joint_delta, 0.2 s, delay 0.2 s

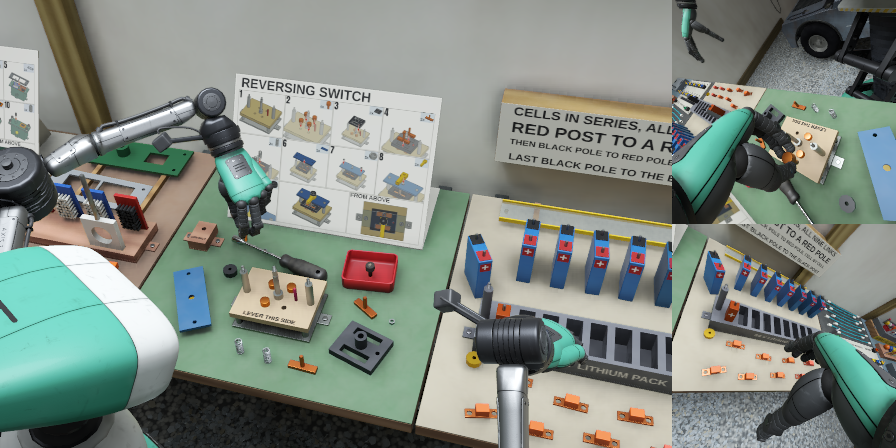R joints 73 65 -39 109 -113 89 -147, 535 -309 1068, 0 0 -100, 100 0 0, 96, tips 15 -12 123, 21 106 124, 4 106 125, -13 107 122, -28 104 102. L joints 116 55 -103 77 137 -89 -79, 507 255 1020, -5 0 -100, 21 98 -1, 10, tips 14 -34 124, 24 -58 125, 6 -59 125, -10 -43 56, -22 -42 51. Torso joints 224. Base. Camera -41 -550 1926, 50 52 -69, 68 -73 -5

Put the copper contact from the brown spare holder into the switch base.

L473365527401496325270490t501488496i499506498m500506497r500500500l501501500 B500500500
